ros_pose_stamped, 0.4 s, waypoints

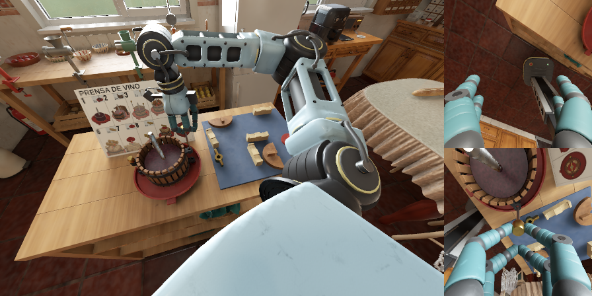R 422 -211 256, -8 -7 -99, 59 -80 1, 13, tips 19 -14 130, 19 15 131, -19 5 127, -19 -5 127. L 328 308 344, 0 0 -100, 0 -100 0, 112, tips 19 66 131, 19 -66 131, -19 -66 131, -19 66 131. Base. Head -44 52. Camera 107 -52 585, 44 -43 -79, -69 -72 0
right_pose: {position: {x: 0.4218, y: -0.2110, z: 0.2559}, orientation: {x: 0.949, y: 0.311, z: -0.052, w: 0.022}}
right_gripper: {position: 0.0129}
right_thumb: {thumb_x: 0.0185, thumb_y: -0.0140, thumb_z: 0.1300}
right_index: {index_x: 0.0186, index_y: 0.0152, index_z: 0.1308}
right_middle: {middle_x: -0.0186, middle_y: 0.0050, middle_z: 0.1272}
right_ring: {ring_x: -0.0186, ring_y: -0.0051, ring_z: 0.1273}
left_pose: {position: {x: 0.3282, y: 0.3075, z: 0.3443}, orientation: {x: 1.000, y: 0.000, z: -0.001, w: 0.001}}
left_gripper: {position: 0.1117}
left_thumb: {thumb_x: 0.0186, thumb_y: 0.0661, thumb_z: 0.1310}
left_index: {index_x: 0.0186, index_y: -0.0662, index_z: 0.1310}
left_middle: {middle_x: -0.0186, middle_y: -0.0661, middle_z: 0.1310}
left_ring: {ring_x: -0.0186, ring_y: 0.0661, ring_z: 0.1310}
base: {forward: 0.0000, left: 0.0000, turn_left: 0.000}
head: {pan: -0.768, tilt: 0.908}

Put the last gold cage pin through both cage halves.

right_pose: {position: {x: 0.4217, y: -0.2104, z: 0.2188}, orientation: {x: 0.949, y: 0.311, z: -0.051, w: 0.021}}
right_gripper: {position: 0.0000}
right_thumb: {thumb_x: 0.0185, thumb_y: 0.0077, thumb_z: 0.1199}
right_index: {index_x: 0.0186, index_y: -0.0180, index_z: 0.1116}
right_middle: {middle_x: -0.0186, middle_y: -0.0170, middle_z: 0.1128}
right_ring: {ring_x: -0.0186, ring_y: 0.0159, ring_z: 0.1136}
left_pose: {position: {x: 0.3279, y: 0.3076, z: 0.3444}, orientation: {x: 1.000, y: 0.000, z: 0.000, w: 0.001}}
base: {forward: 0.0000, left: -0.0001, turn_left: 0.000}
